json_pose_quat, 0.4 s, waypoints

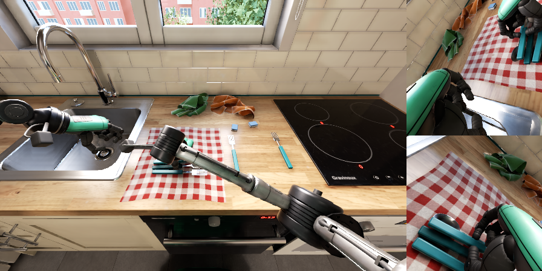R 440 88 160, -1 0 -100, 100 0 -1, 3, tips 17 33 106, 19 58 108, 7 45 62, -10 43 56, -22 42 51. L 460 302 220, 6 -5 -100, -71 70 -8, 13, tips 17 -27 107, 18 -67 108, 7 -43 74, -10 -40 66, -22 -39 60. Base. Head 0 39. Camera 120 0 589, 73 0 -69, 0 -100 0
{"right": {"position": [0.440, 0.088, 0.160], "rotation": [0.005, -0.708, -0.706, 0.005], "gripper": 0.003, "thumb": [0.017, 0.033, 0.106], "index": [0.019, 0.058, 0.108], "middle": [0.007, 0.045, 0.062], "ring": [-0.010, 0.043, 0.056], "little": [-0.022, 0.042, 0.051]}, "left": {"position": [0.460, 0.302, 0.220], "rotation": [0.017, -0.383, 0.923, -0.036], "gripper": 0.013, "thumb": [0.017, -0.027, 0.107], "index": [0.018, -0.067, 0.108], "middle": [0.007, -0.043, 0.074], "ring": [-0.010, -0.040, 0.066], "little": [-0.022, -0.039, 0.060]}, "base": [0.000, 0.000, 0.000], "head": [0.001, 0.680]}

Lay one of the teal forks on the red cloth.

{"right": {"position": [0.440, 0.088, 0.156], "gripper": 0.000, "thumb": [0.017, 0.039, 0.104], "index": [0.020, 0.050, 0.104], "middle": [0.007, 0.044, 0.063], "ring": [-0.010, 0.044, 0.055], "little": [-0.021, 0.041, 0.052]}, "left": {"thumb": [0.017, -0.027, 0.106], "little": [-0.021, -0.039, 0.060]}, "head": [0.003, 0.681]}
